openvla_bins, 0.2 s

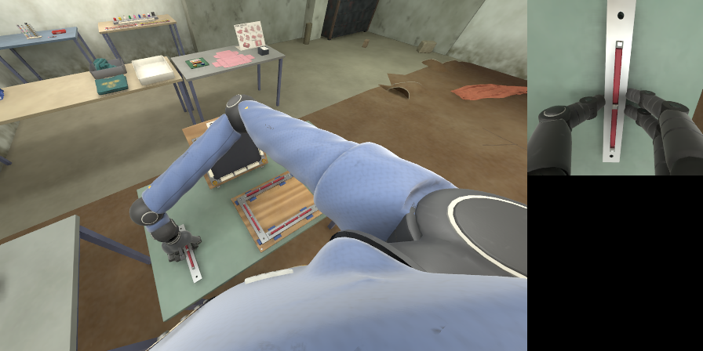R -347 344 805, -3 62 79, -86 39 -34, 30, tips 0 -27 176, 15 26 178, -15 26 178. Base. Camera 872, 0 -60 -80

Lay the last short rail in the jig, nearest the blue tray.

129 129 128 128 128 128 26 128 128 128 128 128 128 128 128 128 128 128 128
